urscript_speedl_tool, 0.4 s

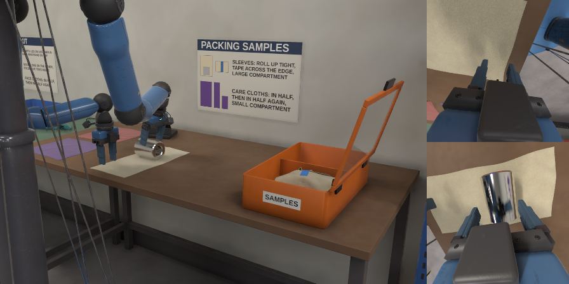R -258 473 1740, -23 95 20, 58 -2 81, 86. L -410 515 1596, 1 100 3, -58 3 -81, 44. Base. Camera 560, 0 27 96, 100 0 0

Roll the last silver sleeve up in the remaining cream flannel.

speedl(in_tool([-0.104, 0.061, -0.108, -0.24, -0.09, -0.12]), a=5) # right
rq_move(99) # right
speedl(in_tool([0.040, 0.005, 0.068, -0.06, -0.01, -0.02]), a=5) # left
rq_move(136) # left
set_base([0.000, 0.000, 0.000])
